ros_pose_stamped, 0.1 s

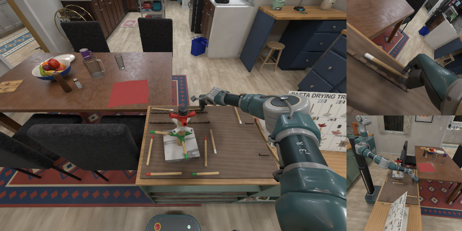R 725 -185 27, 0 0 -100, 100 7 0, 1, tips 15 35 124, 16 58 125, 6 44 74, -10 40 66, -21 39 59. Base. Head 0 50. Camera 132 -4 665, 64 0 -77, 0 -100 0
pose: {position: {x: 0.7254, y: -0.1850, z: 0.0275}, orientation: {x: -0.681, y: -0.733, z: 0.000, w: 0.003}}
gripper: {position: 0.0007}
thumb: {thumb_x: 0.0152, thumb_y: 0.0353, thumb_z: 0.1244}
index: {index_x: 0.0158, index_y: 0.0583, index_z: 0.1253}
middle: {middle_x: 0.0061, middle_y: 0.0437, middle_z: 0.0744}
ring: {ring_x: -0.0097, ring_y: 0.0401, ring_z: 0.0662}
little: {little_x: -0.0214, little_y: 0.0391, little_z: 0.0593}
base: {forward: 0.0000, left: 0.0000, turn_left: 0.000}
head: {pan: -0.001, tilt: 0.873}

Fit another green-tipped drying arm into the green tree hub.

pose: {position: {x: 0.7262, y: -0.2043, z: 0.0274}, orientation: {x: -0.686, y: -0.728, z: -0.001, w: 0.004}}
gripper: {position: 0.0000}
thumb: {thumb_x: 0.0167, thumb_y: 0.0529, thumb_z: 0.1178}
index: {index_x: 0.0188, index_y: 0.0406, index_z: 0.1188}
middle: {middle_x: 0.0061, middle_y: 0.0437, middle_z: 0.0714}
ring: {ring_x: -0.0097, ring_y: 0.0401, ring_z: 0.0632}
little: {little_x: -0.0204, little_y: 0.0391, little_z: 0.0563}
base: {forward: 0.0001, left: 0.0000, turn_left: 0.000}
head: {pan: -0.003, tilt: 0.872}
